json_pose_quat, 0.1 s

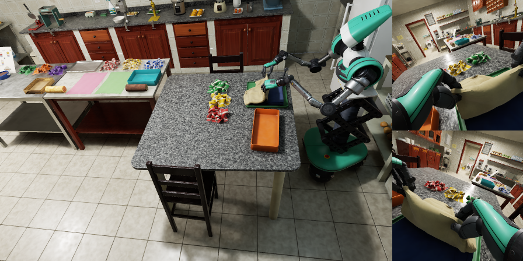R 623 -147 929, 20 41 -89, 96 11 26, 1, tips 19 39 124, 21 56 126, 4 54 124, -13 50 122, -27 50 110. L 637 41 937, 24 -39 -89, -96 4 -28, 1, tips 10 -40 123, 23 -54 126, 5 -59 127, -13 -51 123, -27 -50 109. Base. Camera 796 1750 2109, 19 -71 -68, -98 -14 -13
{"right": {"position": [0.623, -0.147, 0.929], "rotation": [0.059, -0.627, -0.743, -0.226], "gripper": 0.001, "thumb": [0.019, 0.039, 0.124], "index": [0.021, 0.056, 0.126], "middle": [0.004, 0.054, 0.124], "ring": [-0.013, 0.050, 0.122], "little": [-0.027, 0.050, 0.110]}, "left": {"position": [0.637, 0.041, 0.937], "rotation": [0.042, 0.652, -0.721, 0.229], "gripper": 0.001, "thumb": [0.010, -0.040, 0.123], "index": [0.023, -0.054, 0.126], "middle": [0.005, -0.059, 0.127], "ring": [-0.013, -0.051, 0.123], "little": [-0.027, -0.050, 0.109]}, "base": [0.000, 0.000, 0.000]}

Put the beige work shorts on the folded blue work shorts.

{"right": {"position": [0.617, -0.148, 0.919], "rotation": [0.038, -0.625, -0.740, -0.246], "gripper": 0.000, "thumb": [0.020, 0.076, 0.103], "index": [0.019, 0.032, 0.115], "middle": [0.005, 0.046, 0.120], "ring": [-0.013, 0.049, 0.121]}, "left": {"position": [0.630, 0.041, 0.927], "rotation": [0.023, 0.645, -0.722, 0.250], "gripper": 0.000, "thumb": [0.020, -0.076, 0.104], "index": [0.019, -0.031, 0.115], "middle": [0.005, -0.045, 0.120], "ring": [-0.013, -0.049, 0.122]}}
